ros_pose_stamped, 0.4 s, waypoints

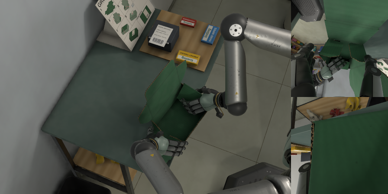R 523 -110 876, 79 -10 -61, 18 98 6, 56, tips 0 -36 145, 23 37 147, 0 38 147, -23 32 147. L 542 112 901, -14 -64 -75, 98 -20 -1, 126, tips 0 77 144, 23 -73 146, 0 -75 146, -23 -76 145. Base. Camera 284 731 2371, 24 -45 -86, -92 -40 -5
right_pose: {position: {x: 0.5229, y: -0.1102, z: 0.8759}, orientation: {x: 0.094, y: 0.891, z: -0.011, w: 0.444}}
right_gripper: {position: 0.0562}
right_thumb: {thumb_x: 0.0000, thumb_y: -0.0362, thumb_z: 0.1450}
right_index: {index_x: 0.0230, index_y: 0.0366, index_z: 0.1465}
right_middle: {middle_x: 0.0000, middle_y: 0.0376, middle_z: 0.1471}
right_ring: {ring_x: -0.0230, ring_y: 0.0323, ring_z: 0.1467}
left_pose: {position: {x: 0.5424, y: 0.1118, z: 0.9011}, orientation: {x: 0.725, y: 0.591, z: -0.277, w: 0.219}}
left_gripper: {position: 0.1261}
left_thumb: {thumb_x: 0.0000, thumb_y: 0.0767, thumb_z: 0.1440}
left_index: {index_x: 0.0230, index_y: -0.0729, index_z: 0.1460}
left_middle: {middle_x: 0.0000, middle_y: -0.0753, middle_z: 0.1455}
left_ring: {ring_x: -0.0230, ring_y: -0.0755, ring_z: 0.1453}
base: {forward: 0.0000, left: 0.0000, turn_left: 0.000}

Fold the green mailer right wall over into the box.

right_pose: {position: {x: 0.5226, y: -0.1101, z: 0.8759}, orientation: {x: 0.095, y: 0.891, z: -0.010, w: 0.444}}
right_gripper: {position: 0.0412}
right_thumb: {thumb_x: 0.0000, thumb_y: -0.0342, thumb_z: 0.1451}
right_index: {index_x: 0.0230, index_y: 0.0371, index_z: 0.1465}
right_middle: {middle_x: 0.0000, middle_y: 0.0320, middle_z: 0.1467}
right_ring: {ring_x: -0.0230, ring_y: 0.0327, ring_z: 0.1461}
left_pose: {position: {x: 0.5428, y: 0.0884, z: 0.9314}, orientation: {x: 0.761, y: 0.612, z: -0.171, w: 0.131}}
left_gripper: {position: 0.1103}
left_thumb: {thumb_x: 0.0000, thumb_y: 0.0682, thumb_z: 0.1451}
left_index: {index_x: 0.0230, index_y: -0.0556, index_z: 0.1468}
left_middle: {middle_x: 0.0000, middle_y: -0.0584, middle_z: 0.1469}
left_ring: {ring_x: -0.0230, ring_y: -0.0585, ring_z: 0.1467}
